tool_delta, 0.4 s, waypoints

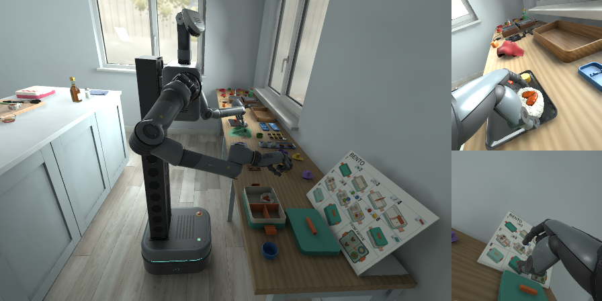R 286 469 760, 66 75 7, 75 -66 -8, 22, tips 17 20 124, 26 74 125, 6 44 75, -13 40 67. L 197 637 1799, 34 94 2, 13 -2 -99, 44, tips 16 -5 124, 27 -87 125, 6 -44 69, -13 -41 61. Base. Camera 669, 4 46 89, 100 -8 0

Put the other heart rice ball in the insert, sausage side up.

R500500500500500500499t500500500i500500500m500500499r500500500 L517518443498500507485t501496500i500503500m500500500r500500500 B500500500
